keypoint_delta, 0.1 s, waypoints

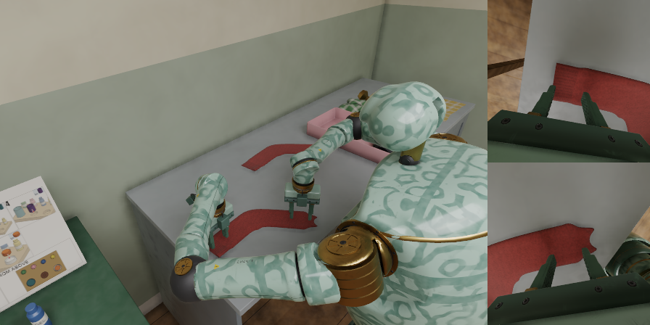R 157 752 789, 0 100 0, 98 0 -18, 50. L -117 753 695, 0 100 -1, 67 0 74, 50. Base. Camera 789, -3 56 83, 100 5 0

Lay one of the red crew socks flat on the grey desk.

R505503503500501499500501499 L498503499 B500500500
